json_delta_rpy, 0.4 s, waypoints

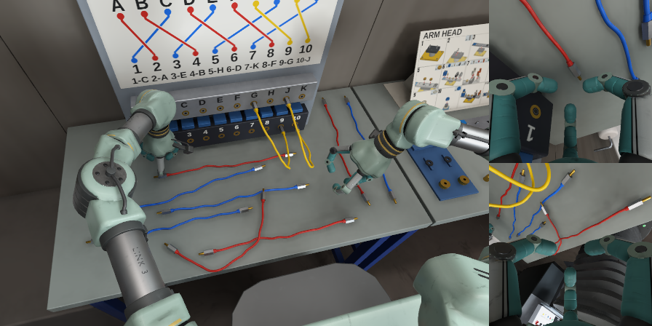R 411 -173 1034, 7 45 -89, -93 -29 -22, 42, tips 0 -29 133, 25 14 133, -25 14 133. L 647 269 912, 1 14 -99, -100 2 0, 39, tips 0 27 133, 24 -14 133, -24 -14 132. Base. Camera 74 168 1698, 55 -16 -82, -23 -97 3

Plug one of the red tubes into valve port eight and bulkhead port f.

{"right": {"position": {"x": 0.3, "y": 0.3, "z": -0.2}, "index": {"index_x": 0.0, "index_y": 0.0, "index_z": -0.1}, "middle": {"middle_x": 0.2, "middle_y": -0.2, "middle_z": 0.0}}, "left": {"position": {"x": -4.9, "y": 5.0, "z": -56.0}, "rotation": {"roll": 0.0, "pitch": 0.0, "yaw": 0.5}, "grip": 0.20, "thumb": {"thumb_x": 0.0, "thumb_y": -4.0, "thumb_z": -1.0}, "index": {"index_x": -4.6, "index_y": 3.2, "index_z": -1.0}, "middle": {"middle_x": 4.6, "middle_y": 3.2, "middle_z": -1.0}}, "base": {"forward": 0.1, "left": 0.0, "turn_left": 0.0}}
